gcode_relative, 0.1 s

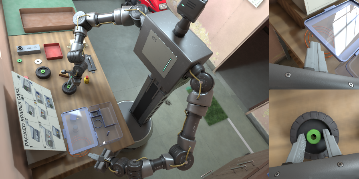R 497 -314 41, 37 -7 -93, -18 -98 0, 36. L 611 201 124, 41 -71 -57, -87 -49 0, 0. Base. Camera 761 367 1169, -49 -32 -81, -78 57 26

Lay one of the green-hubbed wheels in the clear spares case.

T1 G91 G1 X0.0 Y0.0 Z0.0 A0.0 B0.0 C0.0 S0.0
T2 G91 G1 X0.0 Y0.0 Z0.0 A0.0 B0.0 C0.0 S0.5
